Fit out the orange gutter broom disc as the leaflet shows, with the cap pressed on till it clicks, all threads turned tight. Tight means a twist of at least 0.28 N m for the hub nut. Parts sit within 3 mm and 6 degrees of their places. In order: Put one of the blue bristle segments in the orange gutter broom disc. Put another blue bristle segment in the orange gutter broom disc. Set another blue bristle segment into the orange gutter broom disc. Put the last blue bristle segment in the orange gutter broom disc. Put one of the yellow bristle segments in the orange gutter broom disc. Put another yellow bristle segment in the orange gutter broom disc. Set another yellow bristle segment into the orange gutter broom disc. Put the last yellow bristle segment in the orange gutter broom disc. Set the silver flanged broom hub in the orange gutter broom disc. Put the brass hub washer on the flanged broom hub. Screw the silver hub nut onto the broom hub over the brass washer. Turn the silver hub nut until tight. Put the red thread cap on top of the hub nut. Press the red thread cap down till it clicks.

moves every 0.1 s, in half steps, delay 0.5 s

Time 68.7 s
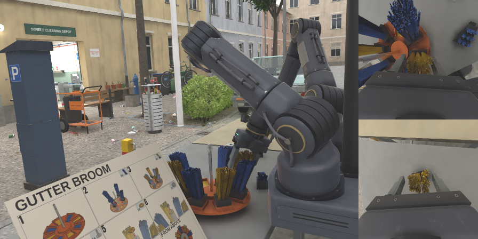C510 R594599613477589539590534475074e625476556 L544591494463592511591534522066e515487456

hold
hold
hold
hold
hold
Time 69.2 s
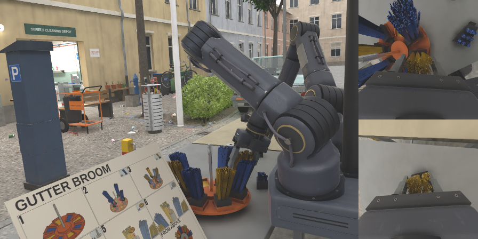C510 R593601614477589540591534475045e625479559 L544591494463592511591534522066e515487456

R500470496 L510476495
R500440496502498498500 L521450491500500498500
R491400489502492500500 L535414486
R481382479502482500500 L539392480500498500500e526444443
R460382461502468500500 L520382465502492500500e519440411
R441394444504454500500 L489384447506484498500e514440373
R424406427504444500500 L460390431510476499500e520442337
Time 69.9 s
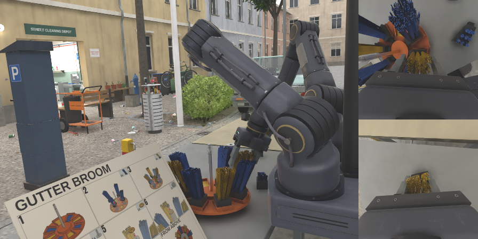C510 R593598614477589539591534475044e624478558 L545588494463592511591534522066e516486455

R421420423504444500500 L445404424510470499500
R424440427502450500500 L442422428510470497500
R434458434502456500500 L446438435508472496500
R442470440502462500500 L452452441506476498500
R441478442502464500500 L454460441506478500500
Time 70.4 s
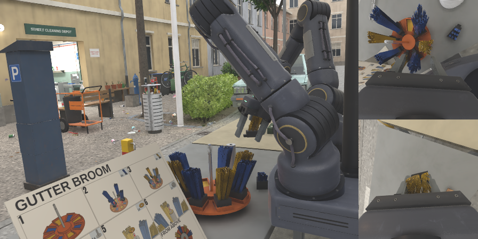C510 R585573607469589535594534496044e624463537 L550563488463592511590532528066e521471434

R445486443502466500500 L455472443506480500500e680486435
R445492445502466500500 L455476445506480500500e649500461
R438492438502462500500 L446480437508478498500
R421494421504454500500 L429486417510472499500
R408496406504446498500 L416492399512468499500
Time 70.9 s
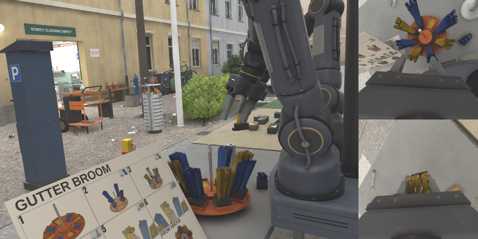C510 R565558588457588520586533539044e631460528 L535543469463593510581526553066e541461394

R404500400504442496500 L413498390512464499500
R406504404504442498500 L410500392512464499500
R406512404504442498500 L408500392512464499500
R410522404502442496500 L408504392512464499500
R410532406504442496500 L411508390512464499500
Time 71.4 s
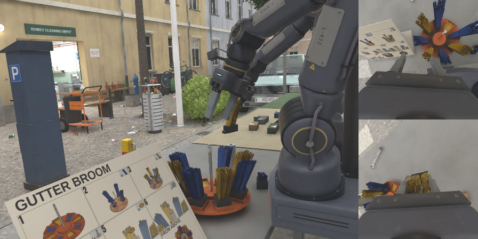C510 R548557571453588506566531568044e628460529 L520539452462592509568521571066e578461383

R417542409504442498500 L412514392510464499500
R426552407504442496500 L412520394510464499500
R442558400504446496500 L414526397510468499500
R469556390502456496500 L424528407508476500500
R495552393502468498500 L439524424504484500500
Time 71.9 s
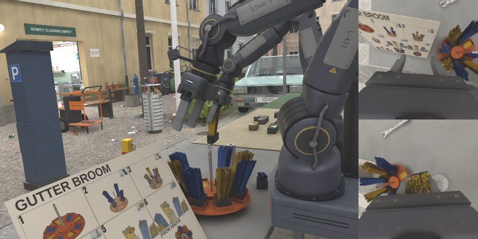C510 R524561546459590485525527593044e612463536 L497539425462592509543509590066e586462384

R511550415500482500500 L461514450
R513544449500494500500 L480506475
R511534477 L493502492
R504520496
R504510500
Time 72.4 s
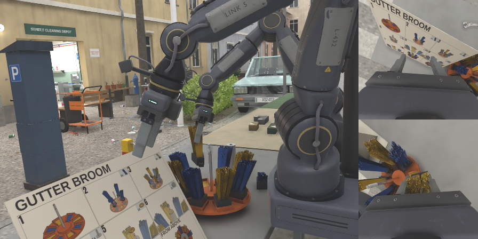C510 R508575520472592472481523595044e587471539 L475545400461592507517500598066e572459388

R502502500
hold
hold
hold
hold
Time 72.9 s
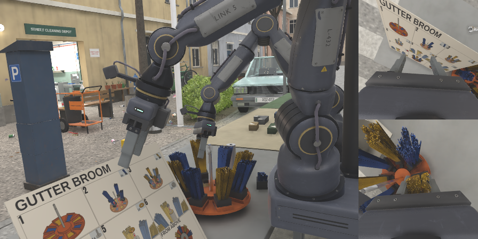C510 R510584511474592471476523594044e580474538 L471546395461592506516500599066e565458388

R504498502 L504498502
R504498504
L504498502
hold
hold
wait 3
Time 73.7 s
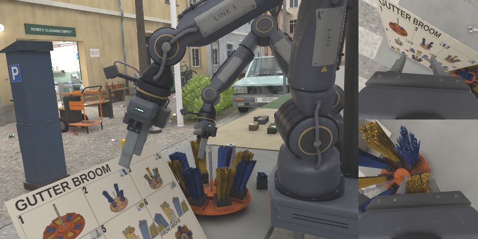C510 R510585511474592471476523594044e579475538 L471546395461592506516500599066e565458388

R504500500
R504506502
R502510502498502498500
R502510502
R502508500
R504506498
R504504494
R505502490
R502502494496500500500
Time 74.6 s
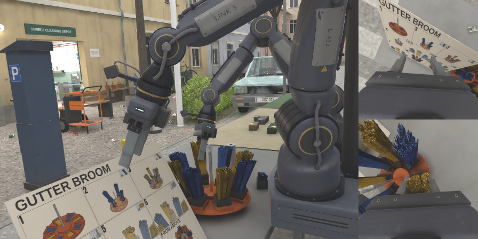C510 R510587511474592471477524594044e579475538 L471546395461592506516500599066e565458388

R502502500490500497500
R502504506488500497500
R502506508492500498500
R500504508492500500500
R500504506492500500500
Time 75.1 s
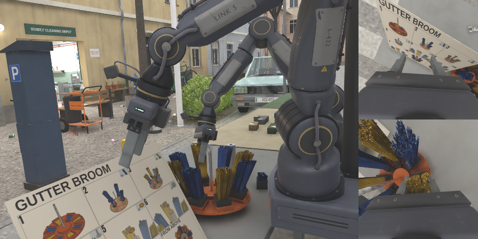C510 R511588510474592470478524594044e577476538 L471546395461592506516500599066e565458388

R502506506494500500500
R502506504
R500502502498500500500
R502500502
hold
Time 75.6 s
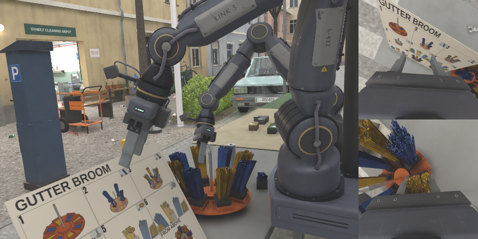C510 R510590511476590463478532592044e577480544 L471546395461592506516500599066e565458388

hold
R502498500500500500500
hold
hold
hold
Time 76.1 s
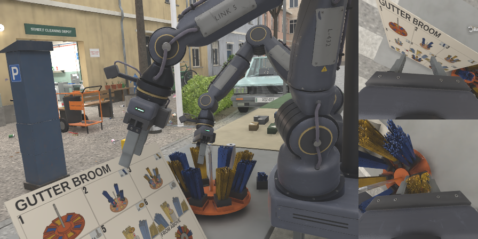C510 R510591512477589460478535591044e577482547 L471546395461592506516500599066e565458388

R502498500500500500522
hold
hold
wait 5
R507480508502500500500
R515456521
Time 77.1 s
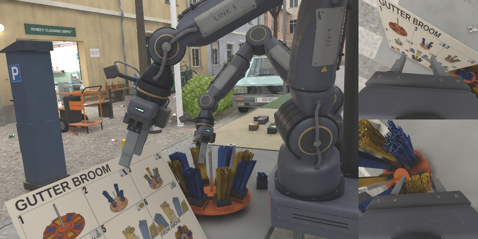C510 R510591512477589460478535591066e577482547 L471546395461592506516500599066e565458388

R522424533
R529406544502502500500
R541412555512512499500
R552432565522524497497
R564468568530536498500
R576492575534544498500
R584508575532546498497
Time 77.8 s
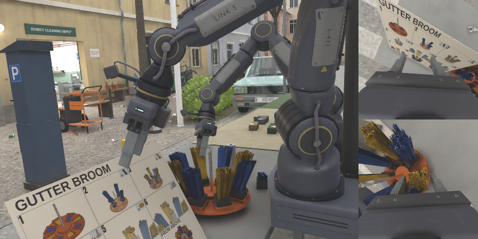C510 R512583516477589461478534591066e584477546 L471546395461592506516500599066e565458388

R586516575528548500497
R590522576520550499500
R590528576512550499500
R568542564506544498500
R543554549502534498500
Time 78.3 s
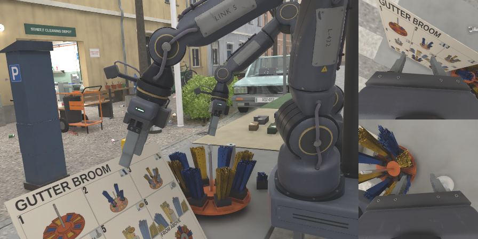C510 R526569533472595486502515599063e604464536 L471546395461592506516500599066e565458388

R516548527500520500500 L502500500
R503532514500510500500
R498514504
hold
hold
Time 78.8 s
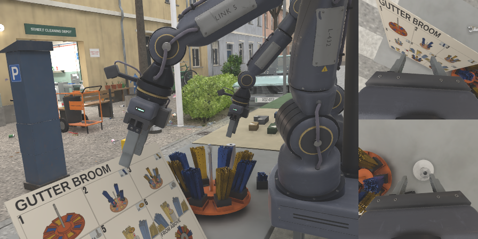C510 R547576551473595513543500590060e612460530 L471546395461592506516500599066e565458388

hold
hold
R496520502
R490542503
R488556505
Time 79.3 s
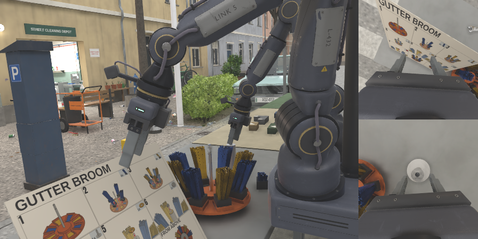C510 R549583555474595515551500586060e604462531 L471546395461592506516500599066e565458388

R488554507500500500483
R492542507
R496526504
R500512502
hold
hold
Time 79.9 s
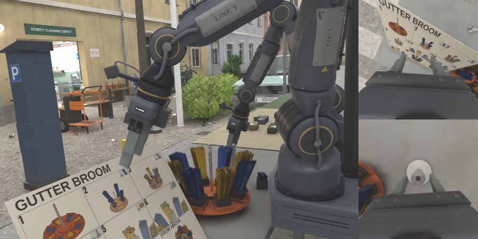C510 R547591556474595515551500586060e595465533 L471546395461592506516500599066e565458388

R502498498500500500474
hold
hold
hold
hold
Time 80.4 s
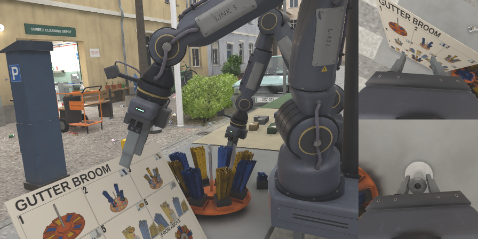C510 R545597557475595515551500586043e588469535 L471546395461592506516500599066e565458388

hold
R500474500
R500444498
R498404496502494502500
R499376490500488502500
R493362482500482502500
R488364471500476500500
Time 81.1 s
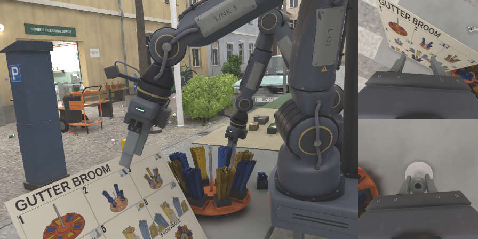C510 R545597557475596515551500586036e587469535 L471546395461592506516500599066e565458388

R482364461502472500500
R479368455502472502500
R474374440500472502500
R468388426500474502500
R458414405500472502500
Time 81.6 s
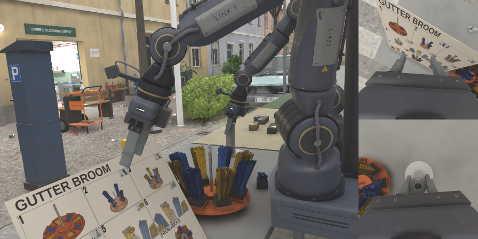C510 R545574555474596513545500589036e612461531 L471546395461592506516500599066e565458388

R451442389500472502500
R445472376500474500500
R447492381500478500500
R454506399500486502500
R464512428500494502500
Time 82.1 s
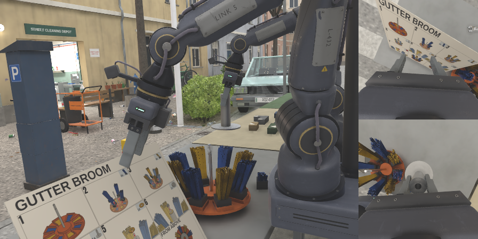C510 R538540539471596506520500598036e628459526 L471546395461592506516500599066e565458388

R476516460
R487514483
R494508498
R500504500
hold
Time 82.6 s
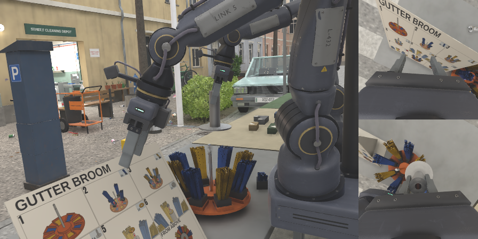C510 R524536511470595501502500600036e617458525 L471546395461592506516500599066e565458388

hold
hold
hold
hold
hold
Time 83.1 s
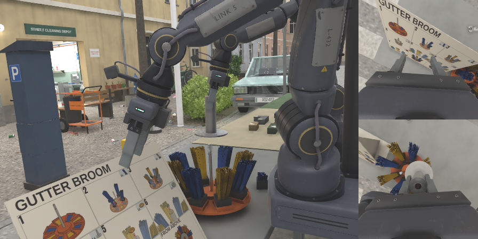C510 R521540507470596501502500600036e611458524 L471546395461592506516500599066e565458388

R499496478
R495496458
R490494441500500498500
R490494439
R490494437500500498500
R492496441
R493502453
R498510474
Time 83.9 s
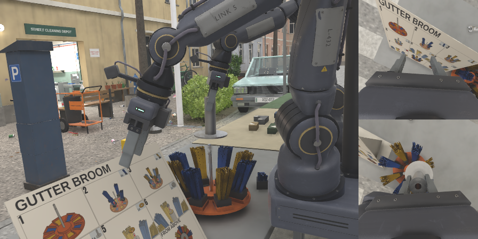C510 R520540502471596501502500600036e609458523 L471546395461592506516500599066e565458388

R501514488498500500500
R504514498
R504512502
R504510502
R504504500
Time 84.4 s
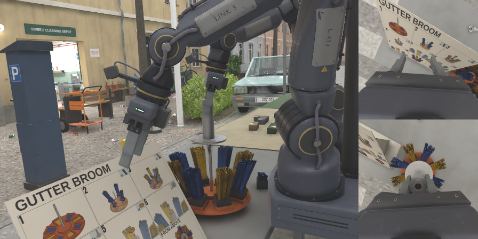C510 R517541488472596501502499600036e601458518 L471546395461592506516500599066e565458388

R504500500
hold
hold
R504522500
R504550500
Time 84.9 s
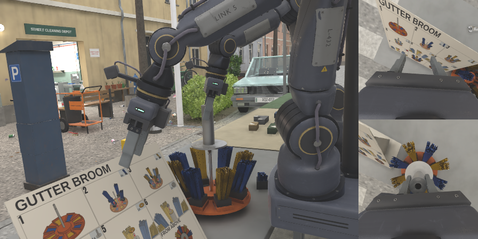C510 R516545487472596500502500600036e599459517 L471546395461592506516500599066e565458388

R504578502
R502588500
R504602500
R504596500
R504578500
R504558500
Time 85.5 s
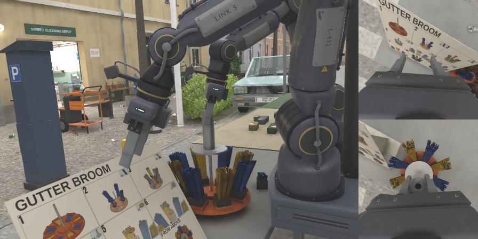C510 R516549487472596500502500600036e596459517 L471546395461592506516500599066e565458388

R504542500
R504530500
R504520500
R504518502
hold
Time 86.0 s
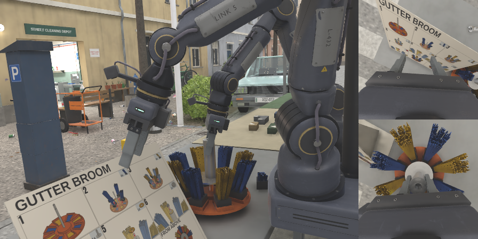C510 R516573487472596500502500600035e583463512 L471546395461592506516500599066e565458388

R504500502500500498500
hold
hold
R502500500500500500523
hold
